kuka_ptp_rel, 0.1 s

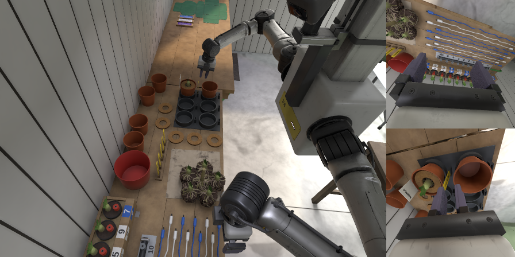R joints 78 90 -95 119 77 -69 -53, 380 -481 160, 13 -1 -99, -99 10 -13, 20. L joints 141 79 -125 118 105 -99 37, 386 428 376, 0 0 -100, 0 100 0, 94. Torso joints 509. Base. Camera 512 605 956, -6 -65 -76, -100 2 6

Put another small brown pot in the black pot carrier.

R: PTP_REL {A1 0.29, A2 -2.67, A3 1.05, A4 -4.27, A5 1.25, A6 -0.89, A7 -1.89}
